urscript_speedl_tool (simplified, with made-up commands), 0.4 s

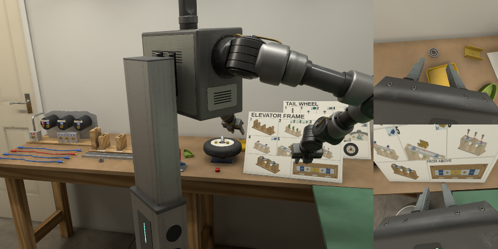R 452 528 1257, 8 71 70, 99 0 -11, 30. L 272 567 1821, 40 72 57, 82 0 -58, 55. Base. Camera 1444, -1 27 96, 100 5 0

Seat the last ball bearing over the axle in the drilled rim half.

right: speedl(in_tool([0.000, 0.000, 0.000, 0.00, 0.00, 0.00]), a=5)
right: rq_move(184)
left: speedl(in_tool([0.009, 0.001, 0.035, 0.19, 0.15, -0.18]), a=5)
left: rq_move(127)
set_base([0.000, 0.000, 0.000])
